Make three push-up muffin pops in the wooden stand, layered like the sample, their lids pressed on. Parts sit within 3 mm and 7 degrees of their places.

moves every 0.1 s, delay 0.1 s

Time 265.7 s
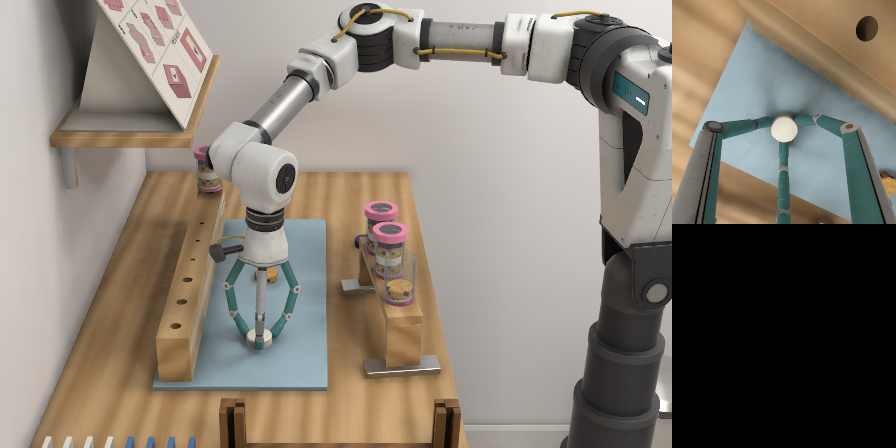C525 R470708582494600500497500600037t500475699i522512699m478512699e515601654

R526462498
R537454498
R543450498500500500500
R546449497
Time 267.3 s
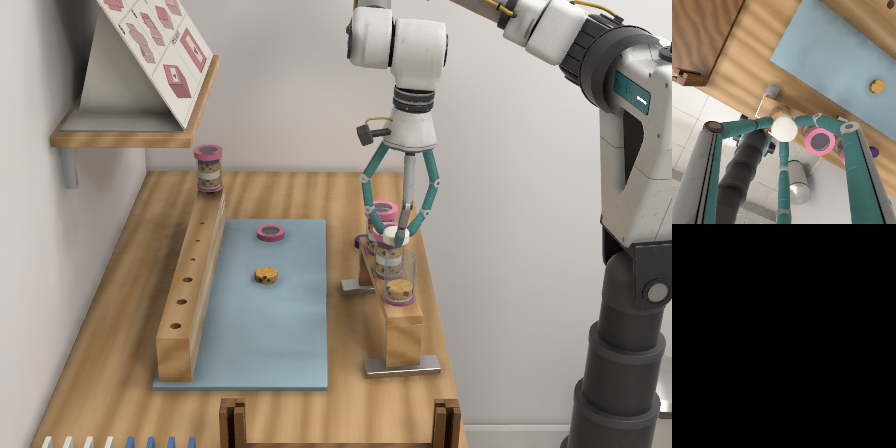C525 R526659580493600500497500600037t500475699i522512699m479512699e526568666

hold
hold
hold
hold
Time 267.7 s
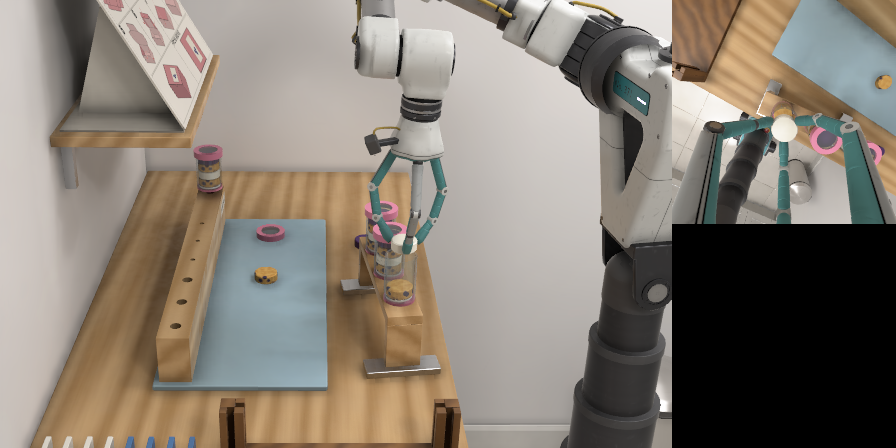C525 R527662580494600500497500600037t500475699i522512699m479512700e525569665

R499502497
R498504496
R498507496
R499508497i498499500
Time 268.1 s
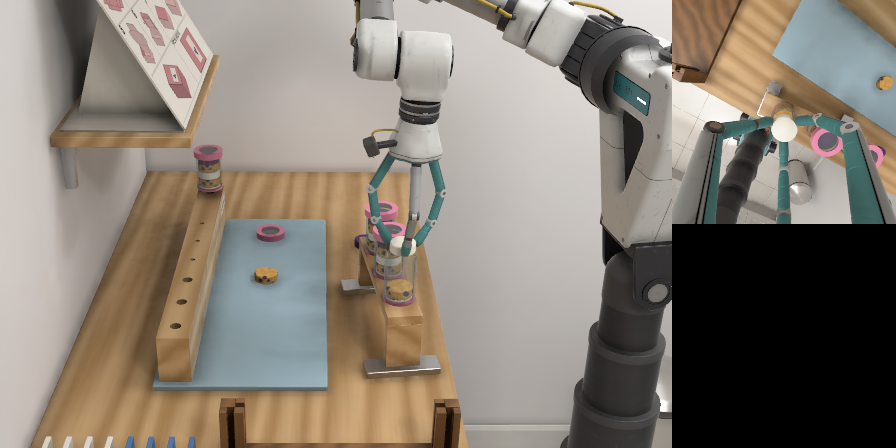C525 R527663579494600500497500600037t500475699i522512699m479512700e525569665

Rt500501500i499500500m501500500
Rt500499500i501500500m499500500
Rt500498500i501501500m499501500
Rt500497500i502501500m498501500
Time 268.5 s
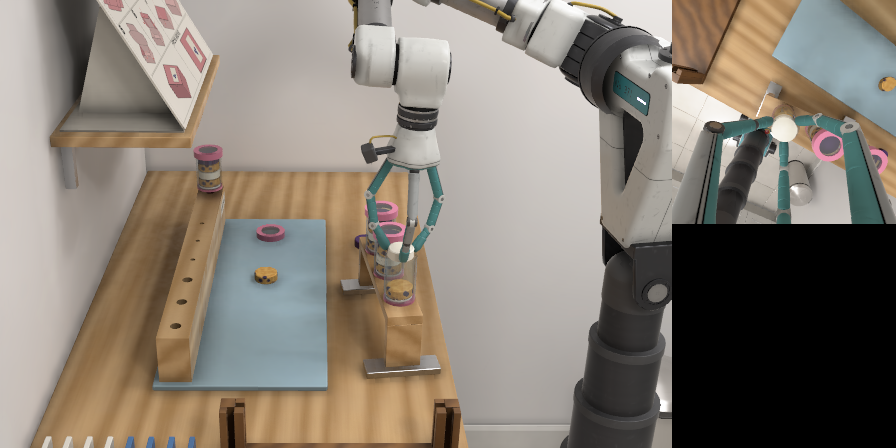C525 R526665579494600500497500600038t500475700i523513699m478512700e524570664

Rt500496500i503502500m497502500
Rt500495500i504502500m495503500
hold
hold
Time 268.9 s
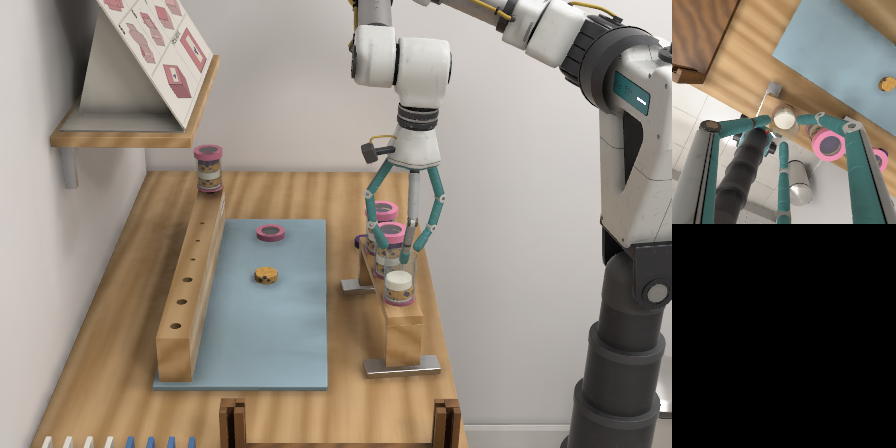C525 R526665579494600500497500600047t500470700i526515699m474515700e524570664

hold
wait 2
R501493499t500497500i503502500m498502500
R499486501
R491477509
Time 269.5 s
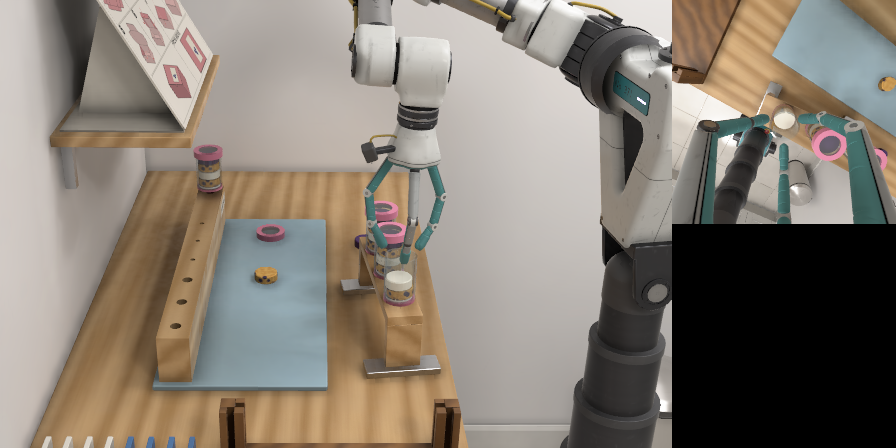C525 R526664579494600500497500600053t500467700i528516699m472517700e524570664

R482474519
R470481531500500499500
R461493540e518510542
R456506544
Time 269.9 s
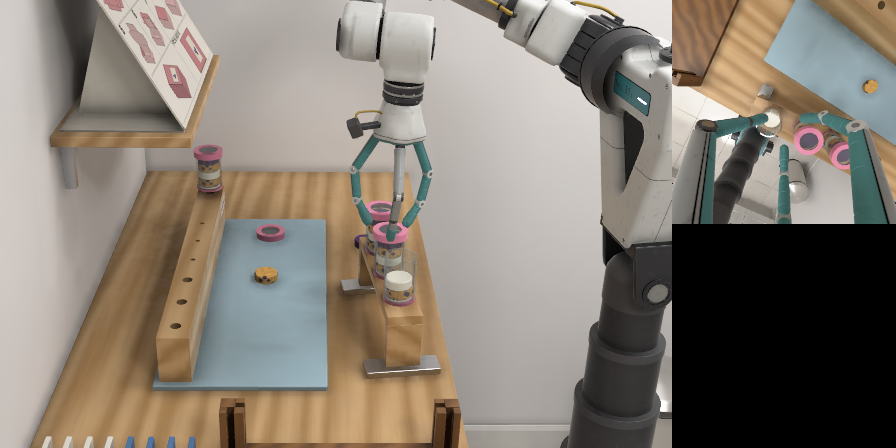C525 R519657585494600500496500600056t500466700i530517699m471517700e528569671

R454514545500500499500
R456520544
R456524544501500499500
R457527543
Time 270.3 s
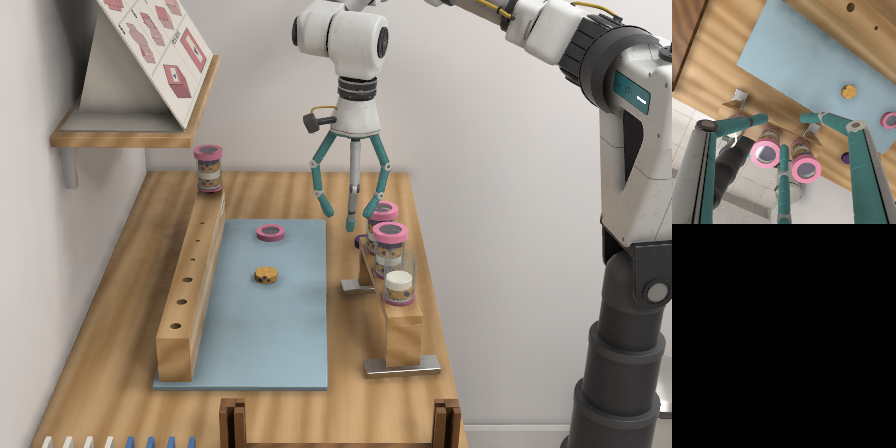C525 R504662601496600499496501600056t500466700i530517699m471517700e533575684

R458529542501500499500e509518519
R459531541
R460533540
R461536539500500500500
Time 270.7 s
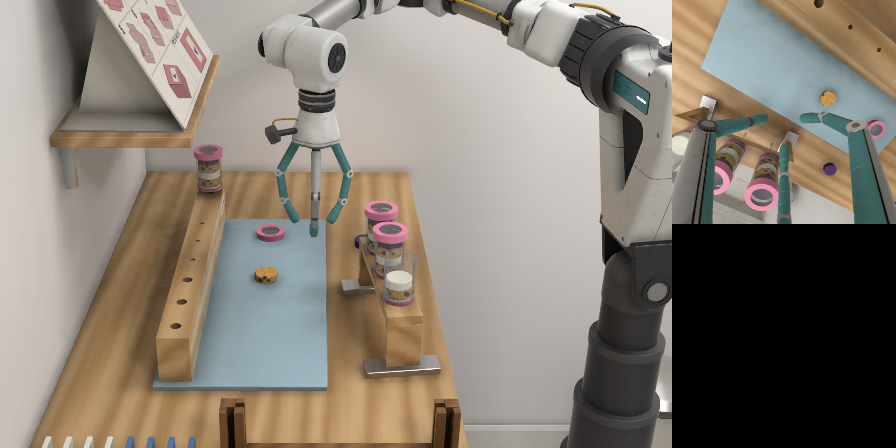C525 R490672616498600500496500600056t500466700i530517699m471517700e536582690

R462539538500500499500
R464542536
R467544533
R472546528501500500500
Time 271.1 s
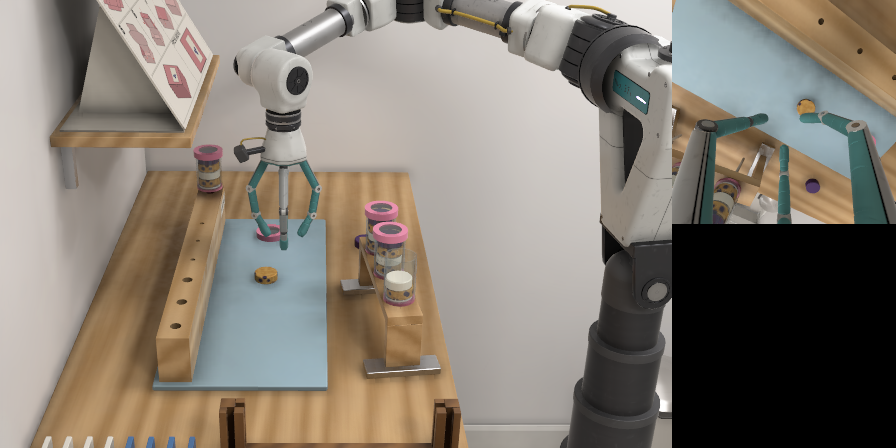C525 R477686628500600500496500600056t500466700i530517699m471517700e536589692

R478546522
R486538514e495517495
R493528507e496513496
R498514502e497506497
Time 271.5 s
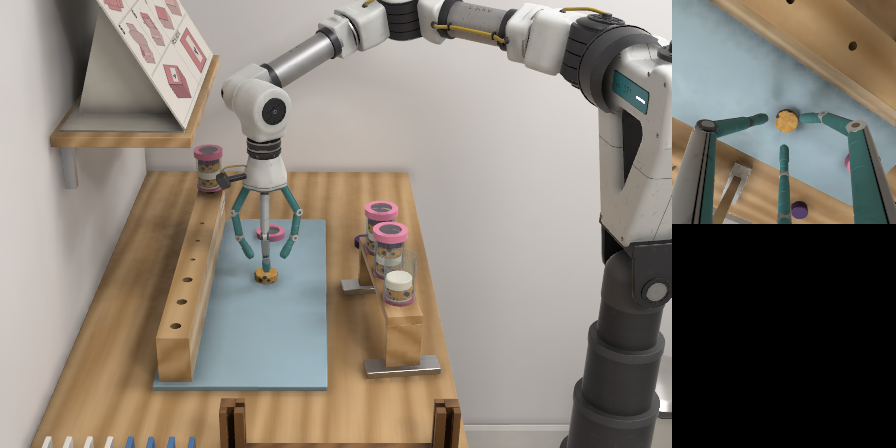C525 R469701636500600500496500600056t500466700i530517699m471517700e533597690

R501506500
hold
hold
hold
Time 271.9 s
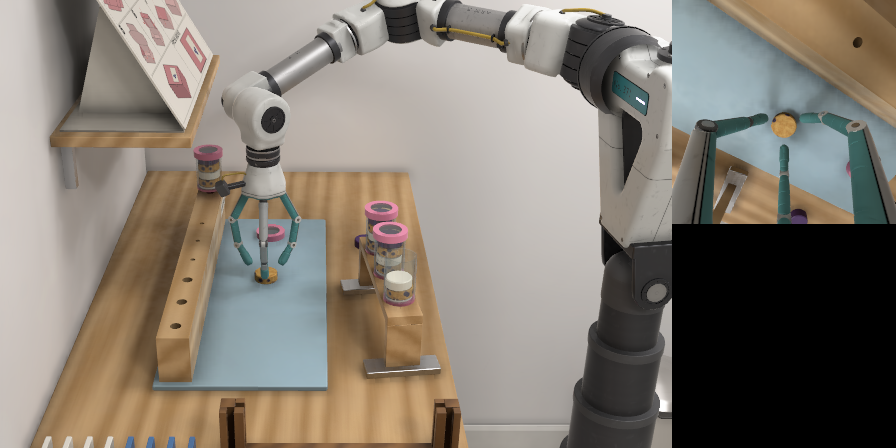C525 R469704636500600500496500600056t500466700i530517699m471517700e533598689

R502502499t500502500i498499500m503498500
R503507499i497499499m503498499
R503510499i498499500m502498500
R502511500m499500500
hold
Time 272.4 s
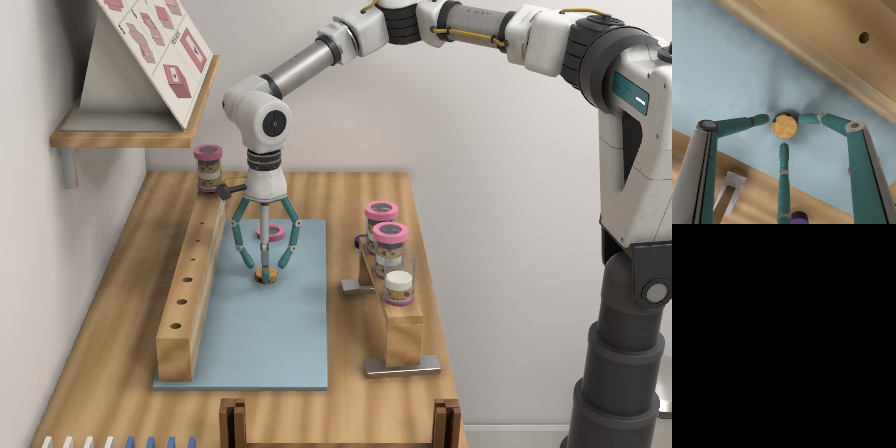C525 R469706636500600500496500600051t500467700i528516699m473516699e533599689

R501503499
hold
Rt500503500i498499500m503499500
Rt500505500i496498500m505498500
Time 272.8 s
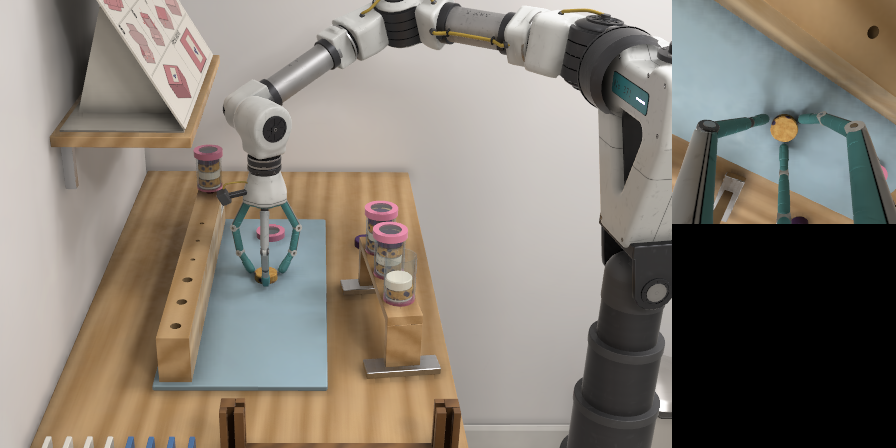C525 R469708636500600500496500600052t500468700i528516699m472516700e532600689

Rt500505500m504497500
Rt500505500i496498500m504497500
Rt500505500i496498500m504497500
Ri496498500
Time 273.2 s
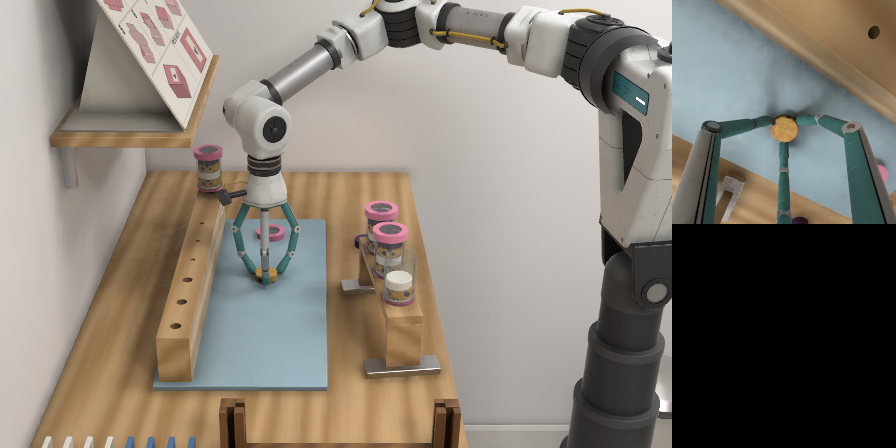C525 R469708636500600500496500600041t500473700i524514699m477513700e532600689

Rt500502499i498499499m503499499
hold
hold
Rt500501500
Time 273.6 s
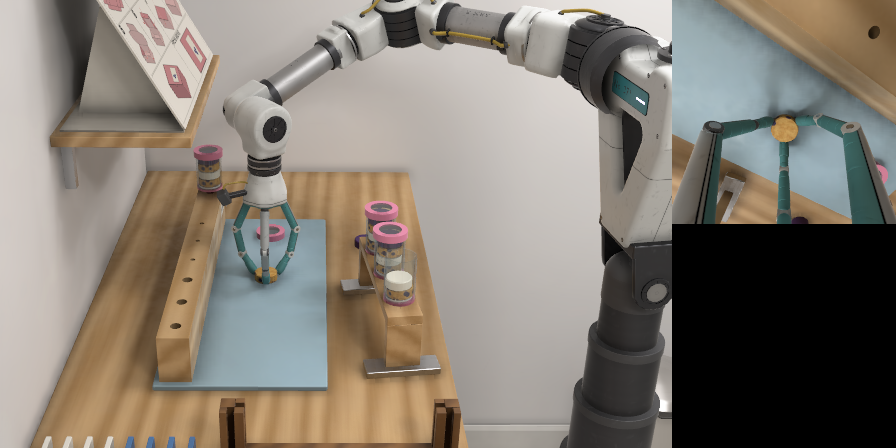C525 R469708636500600500496500600038t500475699i523513699m478513699e532600689

hold
hold
R501492499m501499500
R502484498
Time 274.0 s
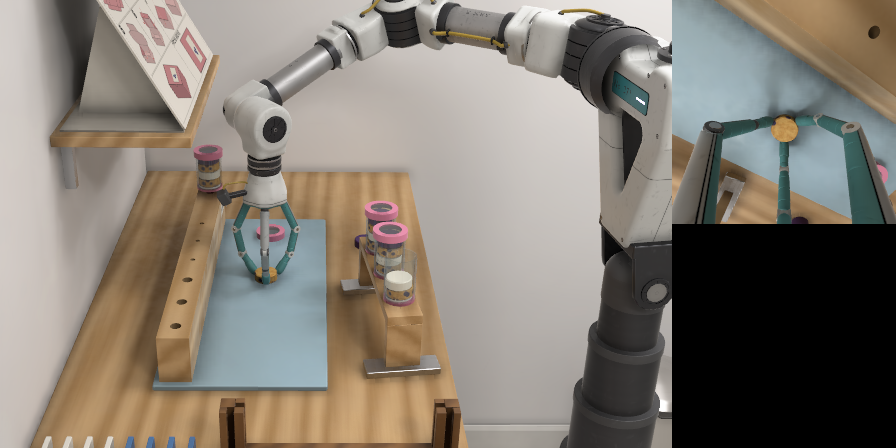C525 R469708636500600500496500600038t500475699i523513699m479513699e532600689

R506469494
R512457488m502498499
R521448480
R528447474
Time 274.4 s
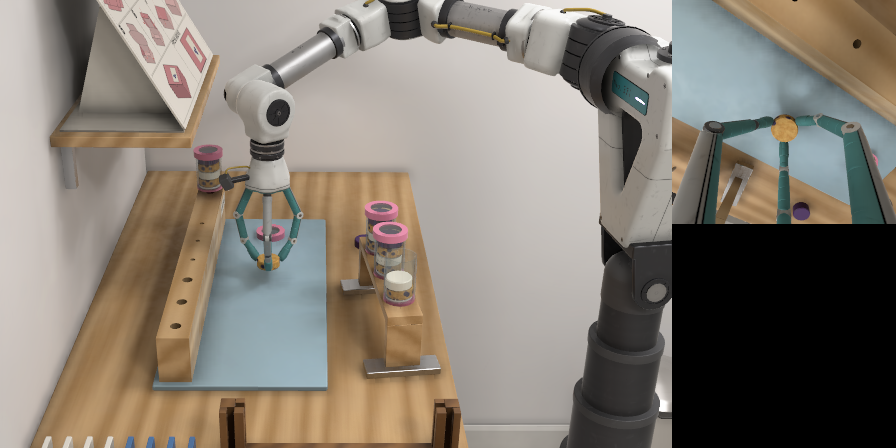C525 R471698634499600500496500600038t500475699i522513699m478512699e534597690

R534449468m502499500e505476502
R537452464500500499500e504478501
R539455461e502478498
R541458460e500480495
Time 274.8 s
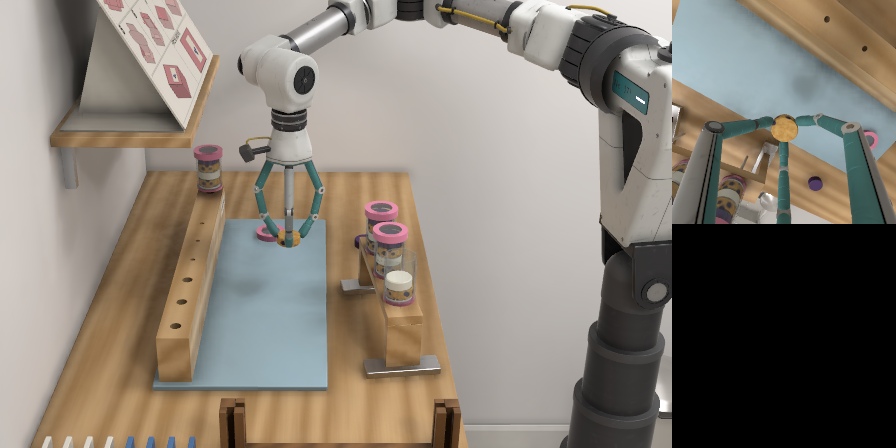C525 R482681624499600500496500600038t500475699i522513699m478512699e536588692

R542461459e498480492
R544463459
R544464457
R545467457
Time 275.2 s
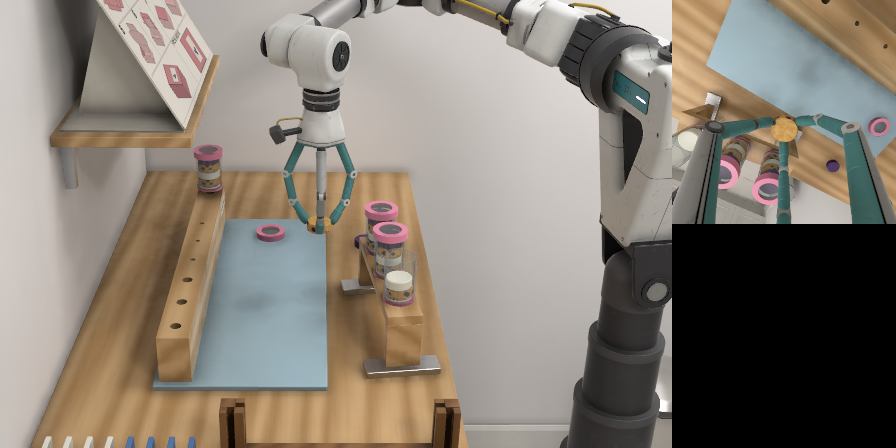C525 R496669610499600500496500600037t500475699i522513699m479512699e535581689

R546470456i499498500
R547473455e491479476
R548477454
R548483453i498499500
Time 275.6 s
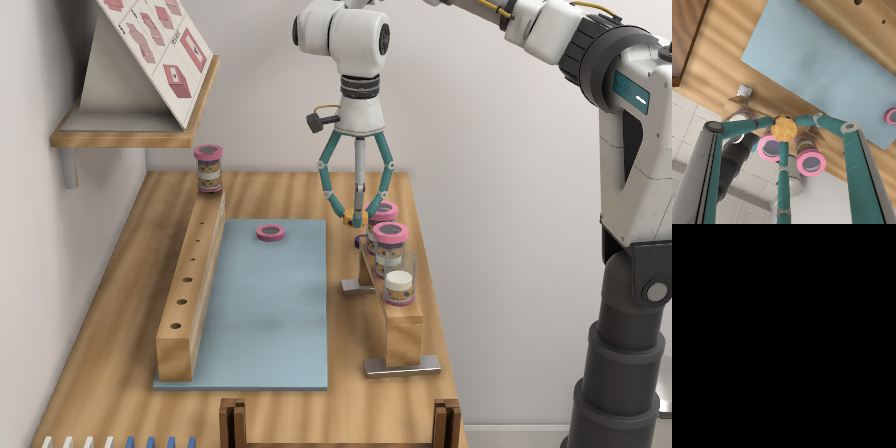C525 R511659596499600500496500600037t500475699i523512699m479512699e532574682

R545496456i498500500
R540508462
R528516473
R516518485
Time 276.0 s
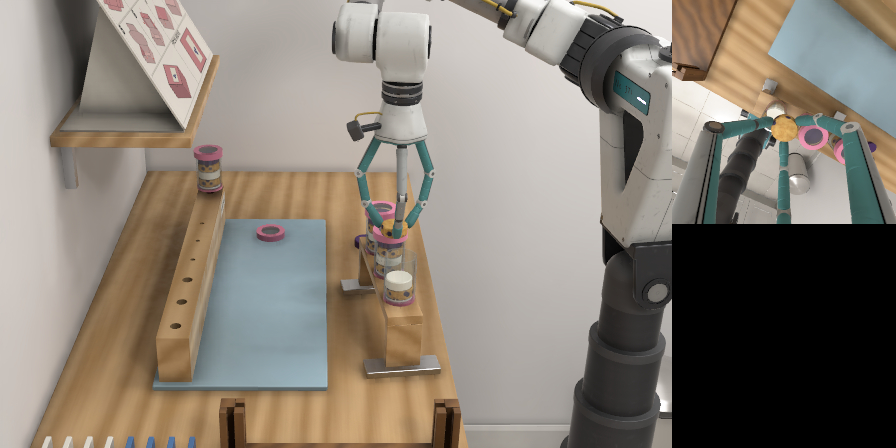C525 R525658581500600501496499600037t500475699i522513699m479512699e527569669

hold
R502506499
Ri499499500
hold
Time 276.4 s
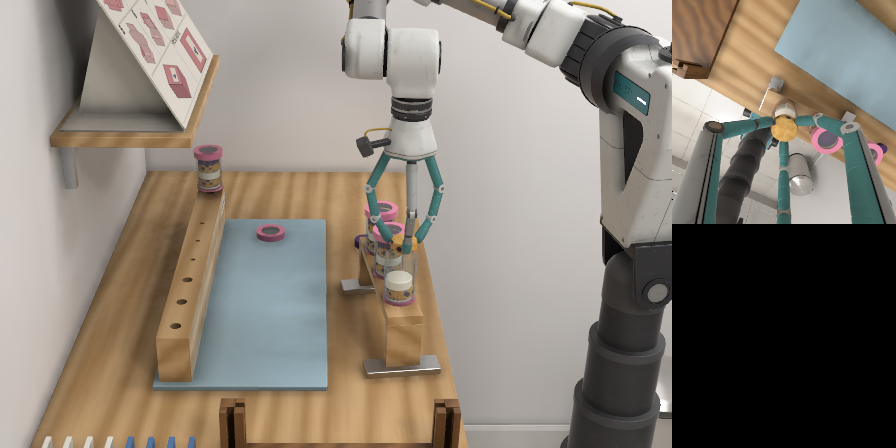C525 R527662579500600500496500600037t500475699i522513699m479512699e524571665

hold
R500502498
R499505497i498499499e499501499
R499508497
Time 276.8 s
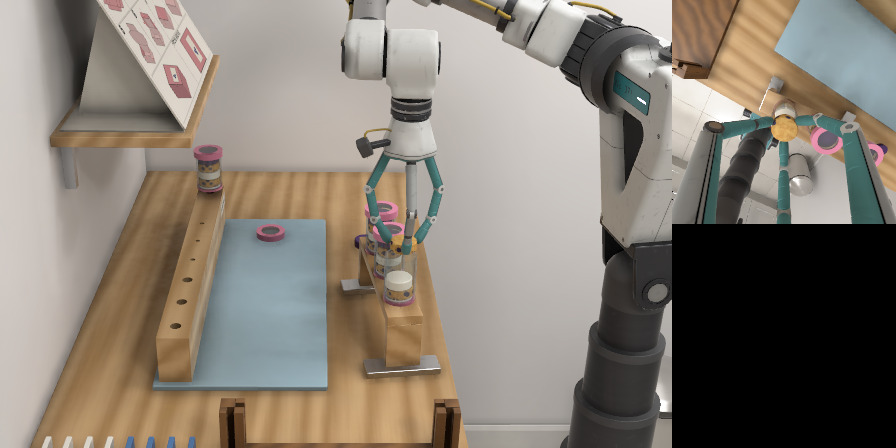C525 R527663579500600500496500600037t500475699i523513699m479512699e524571665

R499509497m501499500
Rt500501500i500500501m501500500
Rt500499500i501500501m499500500
R501500499t500498500i502501500m499501500
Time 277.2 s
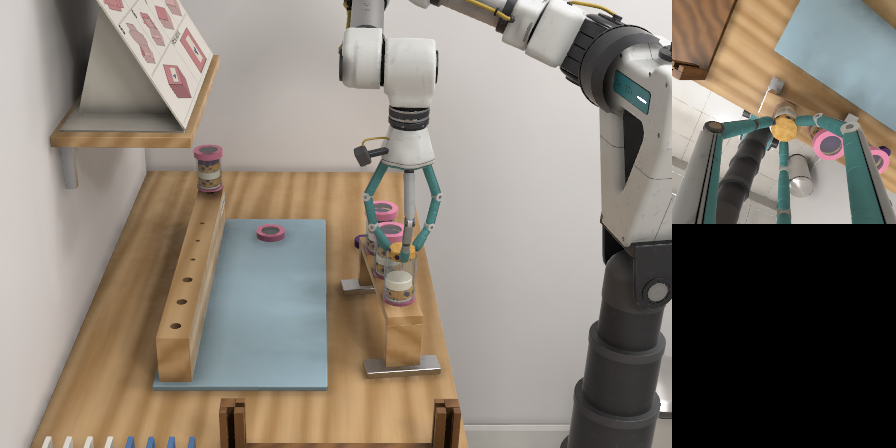C525 R526665579500600500496500600038t500475699i523513700m478512700e524572664

Rt500497500i502501500m498501500
Rt500496500i503502500m496502500
Rt500496500i503502500m496503500
Rt500497500
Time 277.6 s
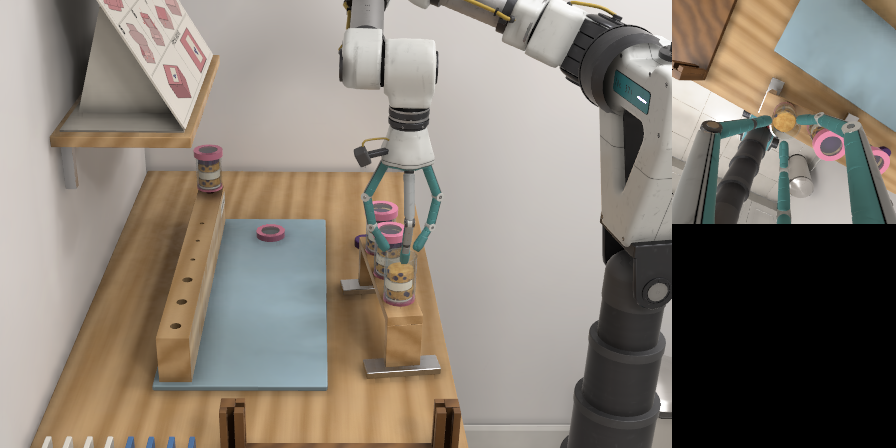C525 R526666579500600500496500600045t500471699i525514700m475514700e524572664

hold
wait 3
R501492501t500496500i503502500m497501500
R500485505
R499479521m497501500
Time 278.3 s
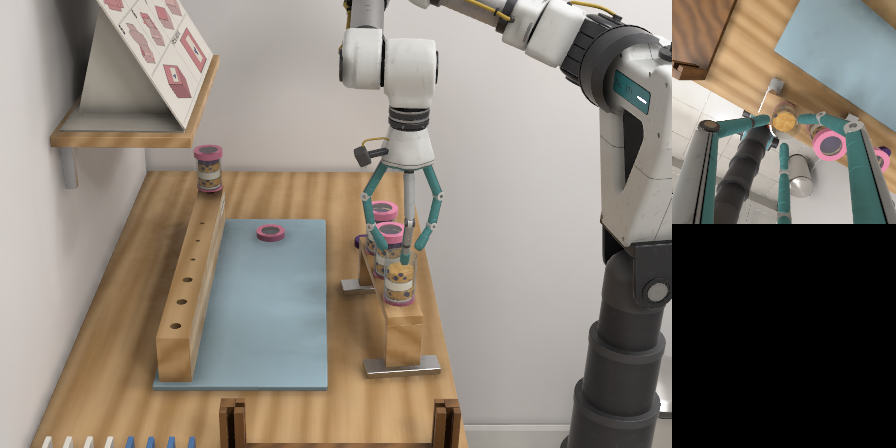C525 R526665579500600500496500600051t500468699i528516700m473516700e524572664

R497478539
R496482557501500499500e532504560
R494487566501500498500e538509565
R494494570e542516564
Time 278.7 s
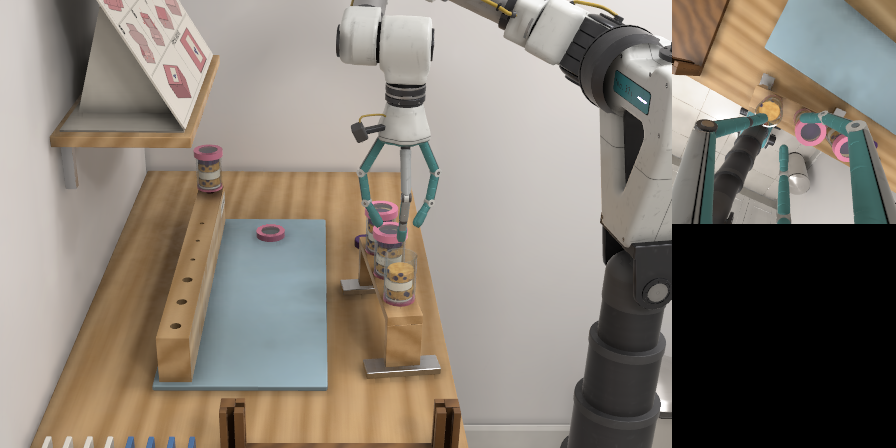C525 R525659589500600500496500600056t500465699i530517700m470517700e530571677

R493498571502500498500e545519562
R494503571502500498500
R494506570502500498500
R494510569502500498500
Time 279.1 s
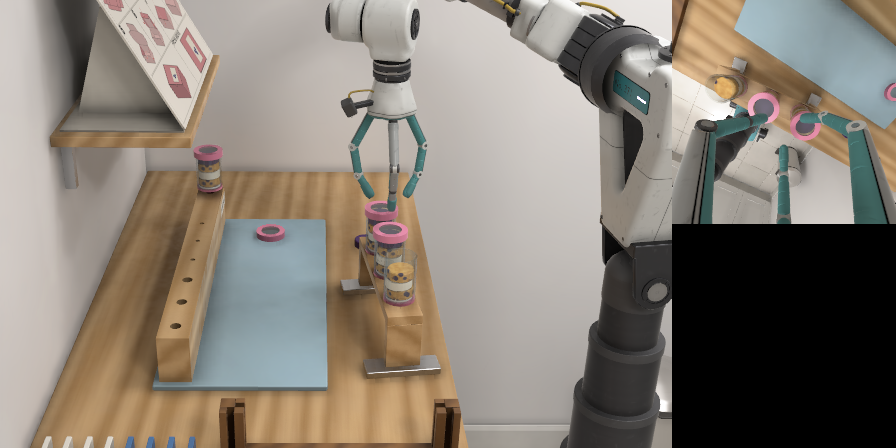C525 R523658614502600501496499600056t500465699i530517700m470517700e545576698

R493513569503500498500
R494518568503500498500
R494522567
R494528565502500498500
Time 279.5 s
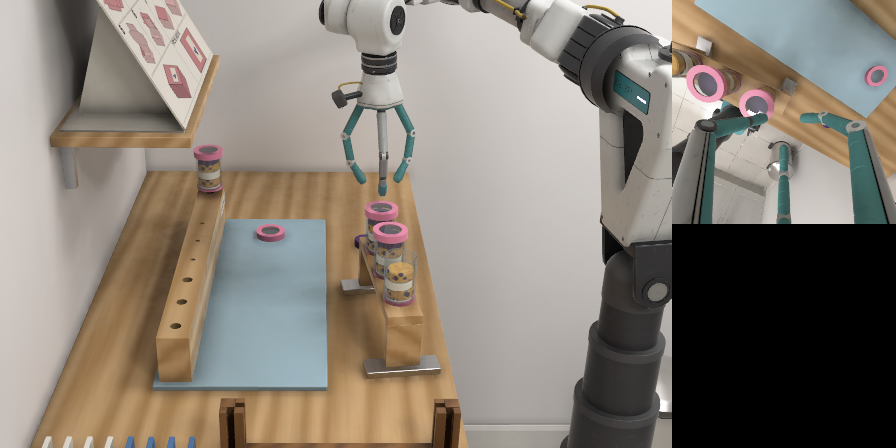C525 R520662638505600503496498600056t500465699i530517700m470517700e560587712

R494532563502500498500
R495539558502500498500
R495545553502500499500
R496553545502500499500
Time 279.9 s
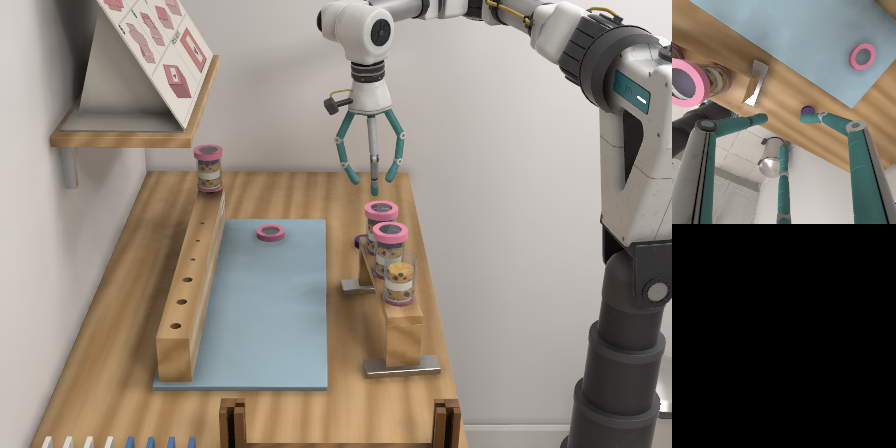C525 R518673659508600504496496600056t500465699i530517700m470517700e574596720

R497558537502500499500
R498561527502500499500
R498559518
R500548509501500500500
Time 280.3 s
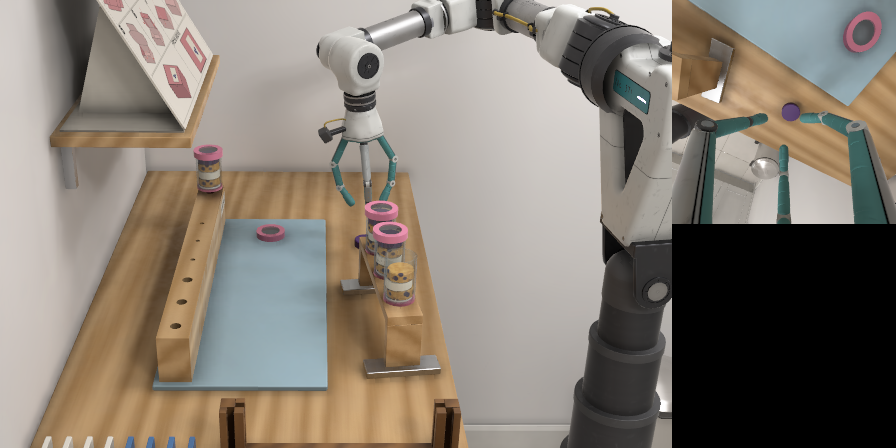C525 R517692673510599506496495600056t500465699i530517700m470517700e579601722

R501534504501500500500
R501519501
hold
hold
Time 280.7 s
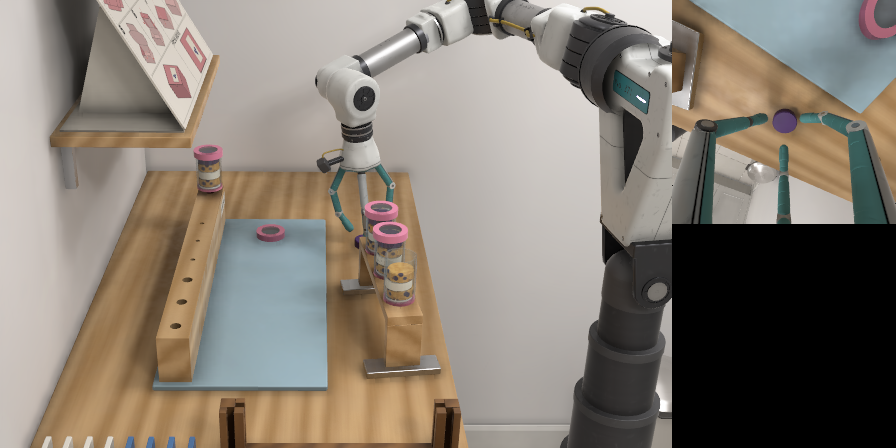C525 R516706676511599507496494600056t500465699i530517700m470517700e576602721

hold
hold
R501502499t500502500i498499500m503499500
R501506499i497498499m504498499
R501510499t500501500i498499500m502499500
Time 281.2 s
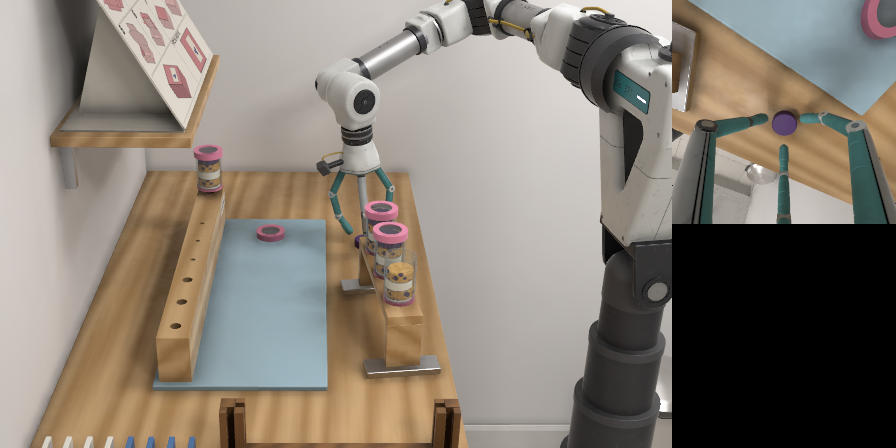C525 R516707676510599507496494600054t500466699i529517700m471517700e576602721

R501510499t500502499i497498499m503498499
R501507499t500501500i500500501m499501500
hold
hold
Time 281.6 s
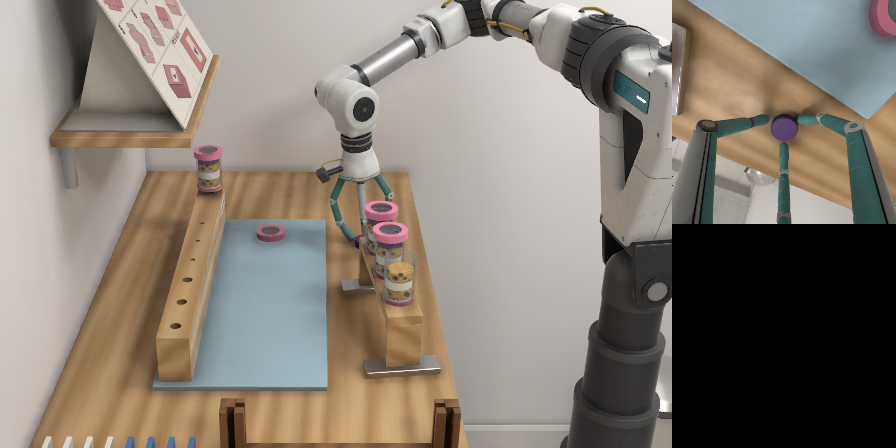C525 R516710676510599507496494600049t500468699i527515699m474515699e574603720

Rt500502500i497498500m502499500
Rt500505500i495497499m504498500
hold
Rt500505500i495497500m504498500
Rt500505500m503498500
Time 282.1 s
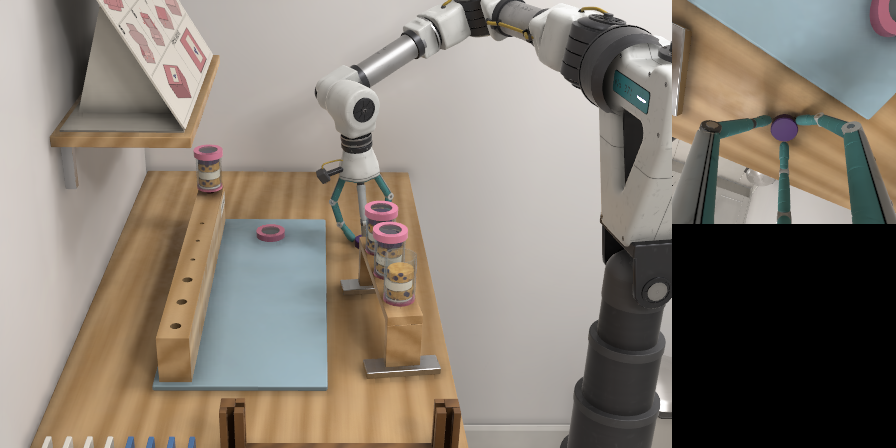C525 R516710676510599507496494600043t500472699i524514699m476514699e574603720

Rm503498500
Rt500501499i498499499
hold
hold
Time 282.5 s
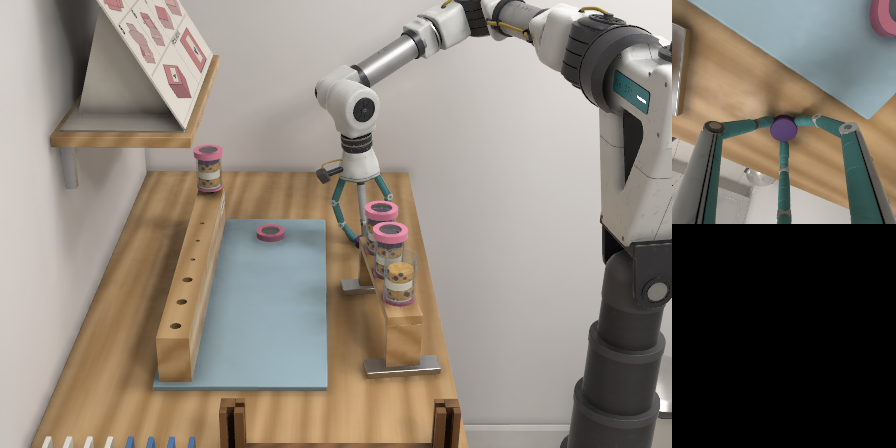C525 R516710676510599507496494600038t500475699i521512700m478513699e574603720

hold
hold
R501492499
R501484498
R502469497
